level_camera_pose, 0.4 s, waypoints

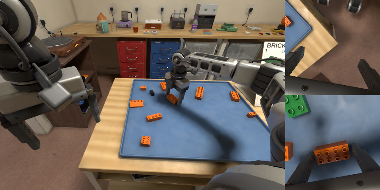R 156 417 503, 0 100 0, 53 0 -84, 76. L -158 227 171, 0 100 0, -84 0 -55, 110. Base. Camera 1224, 0 62 78, 100 0 0
R539604376500600500553500416076 L460557293500600500416500445110 B500500500

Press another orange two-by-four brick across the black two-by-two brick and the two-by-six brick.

R539604376500600500553500416052
